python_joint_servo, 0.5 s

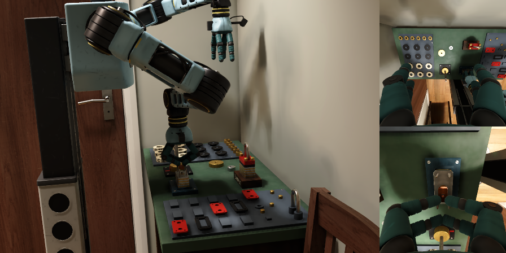R joints 57 10 -104 107 52 -82 -77, 255 39 867, 1 0 -100, -100 -1 -1, 5, tips 19 -10 110, 19 11 109, -19 6 107, -19 -6 108. L joints 110 55 -94 108 -75 98 -36, 441 216 1193, 0 0 -100, 0 -100 0, 112, tips 19 66 131, 19 -66 131, -19 -66 131, -19 66 131. Torso joints 814. Base. Camera 99 -1387 1305, 13 97 -21, 99 -14 -5
right.servo_j([0.992, 0.181, -1.818, 1.859, 0.906, -1.434, -1.349])
right.gripper.move(0.005)
right.move_thumb(0.019, -0.010, 0.110)
right.move_index(0.019, 0.011, 0.109)
right.move_middle(-0.019, 0.006, 0.107)
right.move_ring(-0.019, -0.006, 0.108)
left.servo_j([1.926, 0.952, -1.641, 1.888, -1.306, 1.714, -0.622])
left.gripper.move(0.112)
left.move_thumb(0.019, 0.066, 0.131)
left.move_index(0.019, -0.066, 0.131)
left.move_middle(-0.019, -0.066, 0.131)
left.move_ring(-0.019, 0.066, 0.131)
torso.move(0.814)
base.move(0.000, 0.000, 0.000)

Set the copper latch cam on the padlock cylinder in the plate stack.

right.servo_j([0.986, 0.177, -1.846, 1.867, 0.848, -1.430, -1.316])
right.gripper.move(0.000)
right.move_thumb(0.019, -0.005, 0.106)
right.move_index(0.019, 0.004, 0.105)
right.move_middle(-0.019, 0.002, 0.105)
right.move_ring(-0.019, -0.002, 0.105)
